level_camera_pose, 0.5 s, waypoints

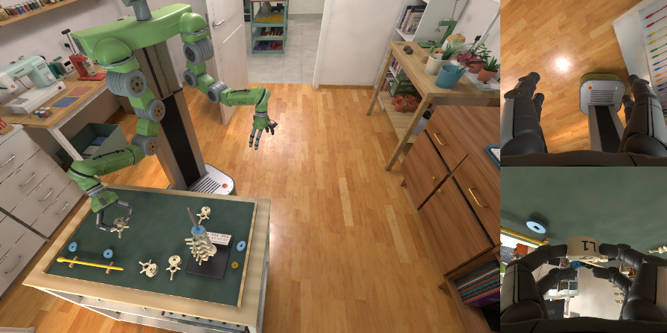R -557 785 450, 43 77 -47, 74 0 67, 38, tips 18 -26 131, 18 28 131, -18 20 128, -18 -20 128. L 20 783 946, 0 100 0, -63 0 -77, 126, tips 18 74 147, 18 -74 147, -18 -74 147, -18 74 147. Base. Camera 877, -4 72 69, 100 6 0
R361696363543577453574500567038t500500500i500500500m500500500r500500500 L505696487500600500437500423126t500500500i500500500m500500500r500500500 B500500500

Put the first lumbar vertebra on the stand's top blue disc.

R396661349538577449580500560023t500505498i500492498
